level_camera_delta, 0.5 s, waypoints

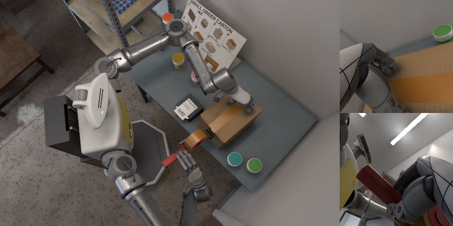R -41 1132 170, -55 1 83, 9 -99 7, 16, tips 16 32 133, 24 65 136, 7 64 135, -11 62 128. L 256 1155 406, 1 100 -2, -91 2 41, 77, tips 11 -4 134, 25 -98 135, 6 -98 135, -11 -98 131. Base. Camera 1374, -7 95 32, 100 7 0

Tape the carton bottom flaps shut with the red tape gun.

R539432530477501530485t492531488i498482493m500494498r500497499 L500509501499500498501t500499500i500500500r500500500 B500500500
